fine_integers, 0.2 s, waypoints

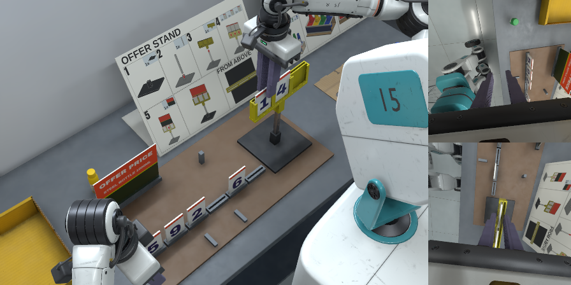R 475 -206 274, 0 1 -100, 100 -9 0, 18. L 330 295 287, -2 -24 -97, 100 -8 0, 30. Base. Camera -25 497 1146, 43 -45 -78, -73 -68 -1
47498,-20629,27440,-23131,-21141,-73,1796,33044,29511,28688,21780,20171,-2604,3011,0,0,0

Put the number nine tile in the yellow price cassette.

47497,-20629,28540,-23133,-21142,-77,2396,33041,29510,28688,21780,20169,-2602,3011,-3,0,0
